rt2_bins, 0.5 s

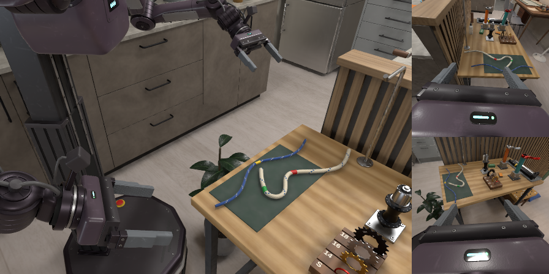R 285 -443 224, 83 33 -46, 42 -90 13, 110. L 533 165 232, 59 -67 -45, -75 -66 1, 110. Camera 391 -772 643, -4 79 -61, 100 5 0

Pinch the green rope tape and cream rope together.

0 128 128 128 128 128 128 0 122 44 101 157 145 98 93
